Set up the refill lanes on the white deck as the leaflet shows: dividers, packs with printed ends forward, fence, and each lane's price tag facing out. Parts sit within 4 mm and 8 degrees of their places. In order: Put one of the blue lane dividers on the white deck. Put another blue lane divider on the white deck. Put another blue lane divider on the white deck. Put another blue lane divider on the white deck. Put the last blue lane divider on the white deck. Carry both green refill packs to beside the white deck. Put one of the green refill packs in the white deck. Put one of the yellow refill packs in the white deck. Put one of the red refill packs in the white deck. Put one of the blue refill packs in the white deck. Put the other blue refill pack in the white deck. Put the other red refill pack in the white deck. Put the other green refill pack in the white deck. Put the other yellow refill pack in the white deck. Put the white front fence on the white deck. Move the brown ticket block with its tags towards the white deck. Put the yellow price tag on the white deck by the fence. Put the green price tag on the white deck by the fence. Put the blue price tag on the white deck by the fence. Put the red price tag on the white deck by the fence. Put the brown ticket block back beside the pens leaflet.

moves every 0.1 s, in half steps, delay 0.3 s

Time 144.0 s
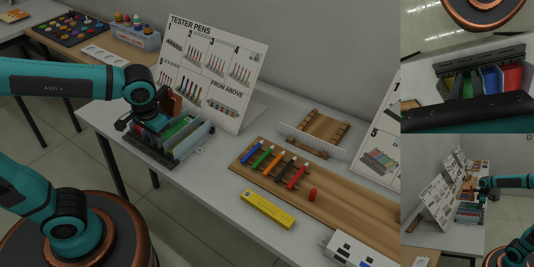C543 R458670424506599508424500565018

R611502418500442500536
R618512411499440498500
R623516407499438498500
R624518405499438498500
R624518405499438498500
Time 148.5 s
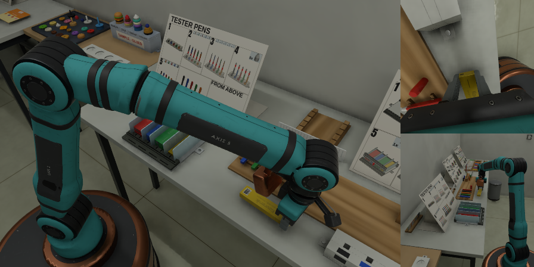C543 R546679358492599507431500428033

R374464582494566508500
R372466584493566508500
R372466585492566507500
R371466586493566508500
R371464586495568509500
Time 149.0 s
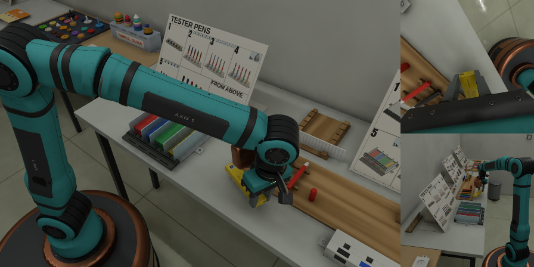C543 R527673371491599505410495456033

R371464587498568510500
R371464587499568510500
R371464587500568510500
R371464587499568510500
R371464587500568510500
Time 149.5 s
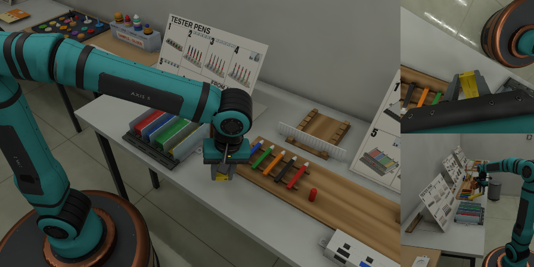C543 R503667387489599505401489499033

R372464586501566510500
R379468583502562510500
R391472573502556508500
R420488553501542506500
R449506535501526504500
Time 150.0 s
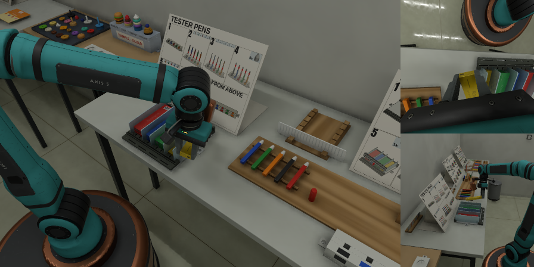C543 R479661403486599509411484542033

R475512517502514503500
hold
hold
hold
hold
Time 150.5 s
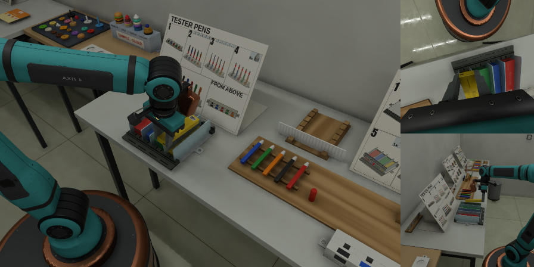C543 R465660413485598513426480564033

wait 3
R502500499
hold
hold
R499498498
hold
hold
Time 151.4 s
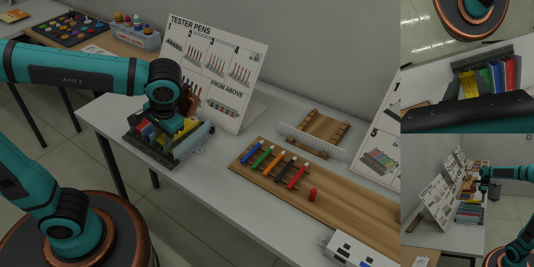C543 R464660414485598514427479565033

R497506500
R499514498
R500516497
R505514496500500497500
R502516496492500488500
R500520497484498479500
R497528500481498472500
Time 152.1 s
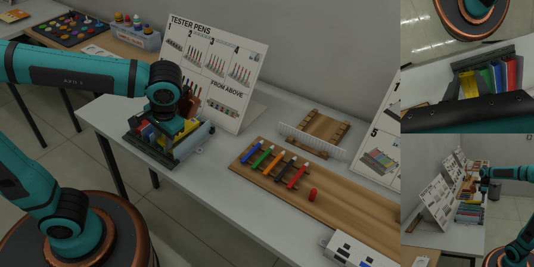C543 R465662413485598514427479565033

R496534501484496469500
R496544501495498470500
R497550500505498475500
R497548497509500482500
R499542498
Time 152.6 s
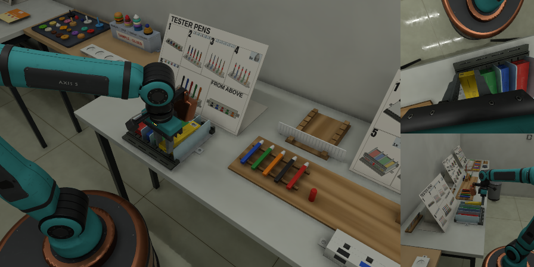C543 R465667413496600506425493565033

hold
R497514500502500499500
hold
R499500498
hold
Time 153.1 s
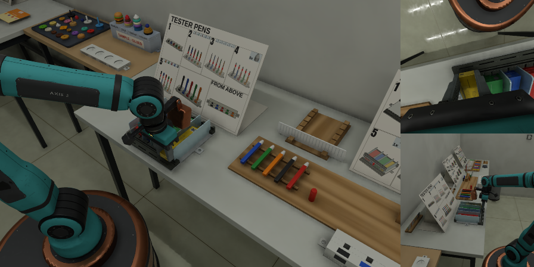C543 R465675413507599508424500565033

hold
R499498498500500500515
R499498498500500500509
hold
hold
R495498494
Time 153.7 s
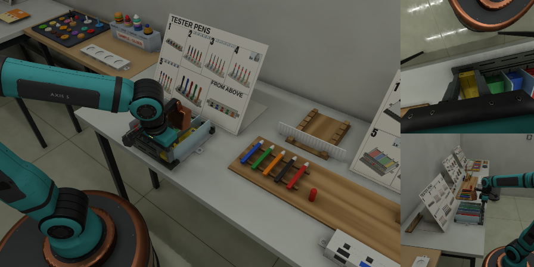C543 R465676413507599508424500565034

R486498486
R479498478
R475500474
R479500476
R486500483
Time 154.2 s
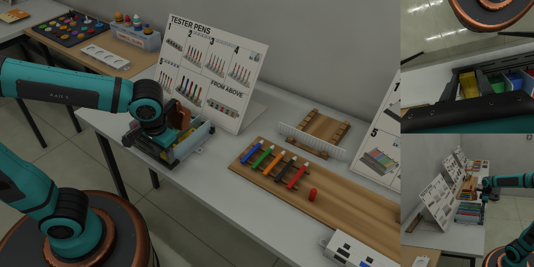C543 R464676412507599508424500565042

hold
hold
hold
R497498500500500500460
R497498500500500500460
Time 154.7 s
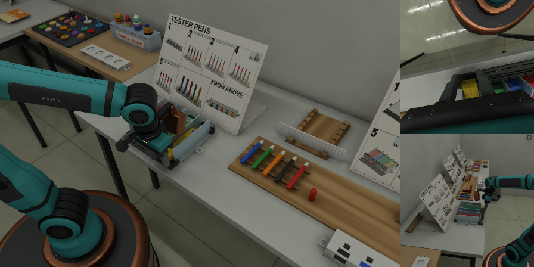C543 R461676409507599509424500565042

R497498500500500500468
R499498498
hold
hold
R504498505
R512498514
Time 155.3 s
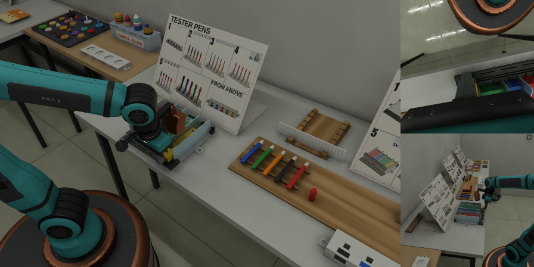C543 R461676409507599508424500565000

R519498523
R525498529
R526500531
R524498532
R521498524
R514498517
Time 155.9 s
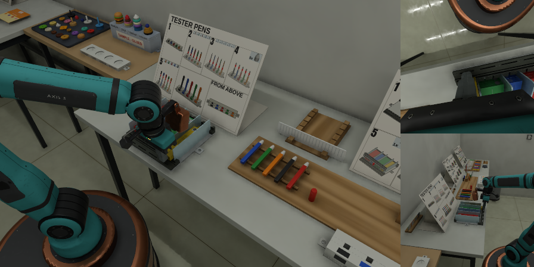C543 R464676412507599508424500565000

hold
hold
hold
R497498500
hold
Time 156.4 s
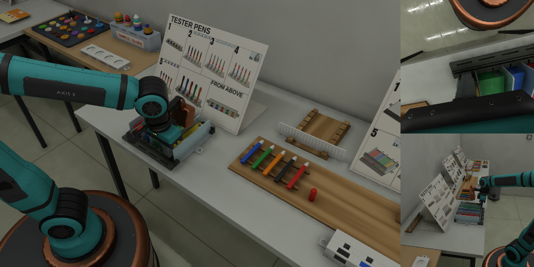C543 R467676416507599508424500565000

hold
hold
R497498497
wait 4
R497470500
R500442500
R508412501
R524400501500496500500
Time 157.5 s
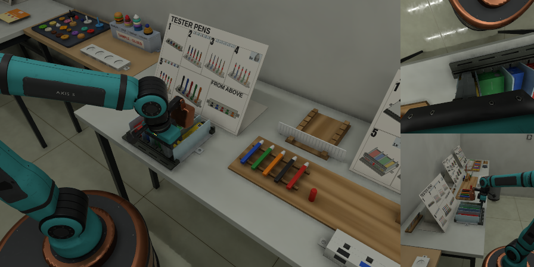C543 R467676416507599508424500565000

R555418503498482501500
R585446504498464501500
R614476507496448501500
R636496509496440501516
R647504508496436500500
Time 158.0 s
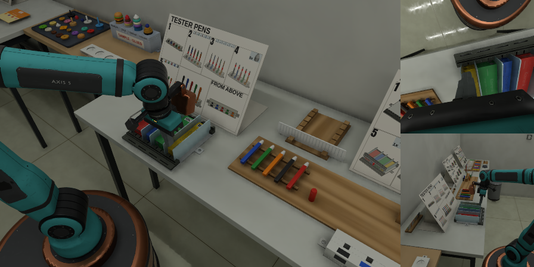C543 R470663416507599508423500563000

R652508510496436502500
R654510509496436502500
R652510509496436501500
R654512509496436499500
R653510509496436499500
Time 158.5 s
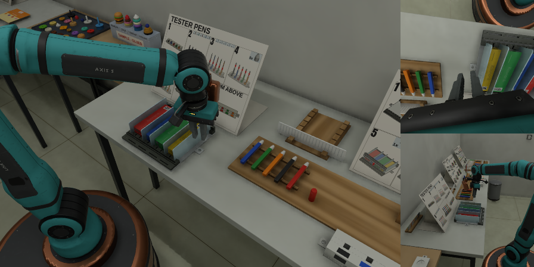C543 R494660418503600508405500531016

R655510510496436498500
R654510511496436498500
R654510510496436498500
R655510509496436497500
R655510510495438496500
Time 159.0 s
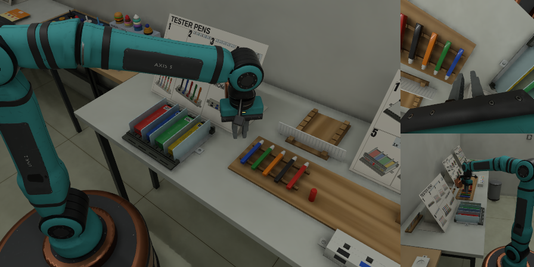C543 R523663419499600506401500490016

R655508509495438496500
R654508511495438496500
R649508510498438496500
R630508509497446498500
R603506507497458497500
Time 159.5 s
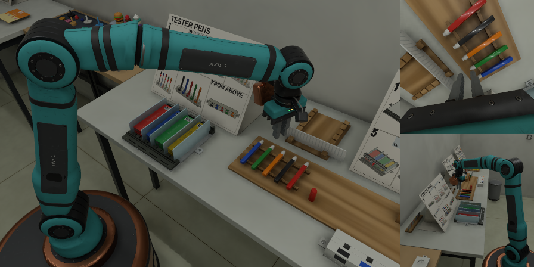C543 R553665421499600502413500450016

R564502503497474497500
R532498503
R511496501500494497500
hold
hold
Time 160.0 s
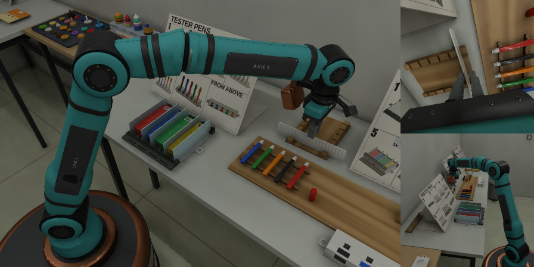C543 R577667423499600500434500425016

R498498501500500500500
R497500500
R497510500
R497522500
R499532498
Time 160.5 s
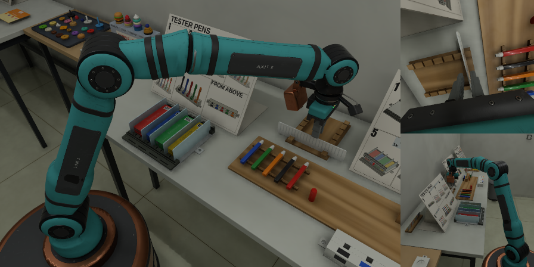C543 R578667423500600500436500423016

R499532498
R499522498
hold
R498502501
hold
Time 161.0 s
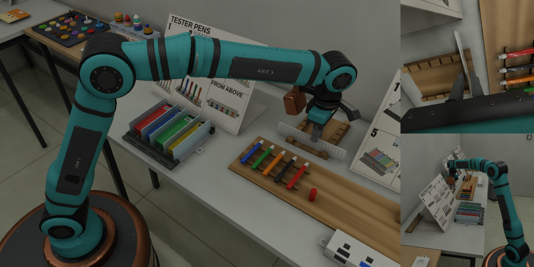C543 R578672422500600500436500423016

R498498501500500500484
hold
hold
hold
hold
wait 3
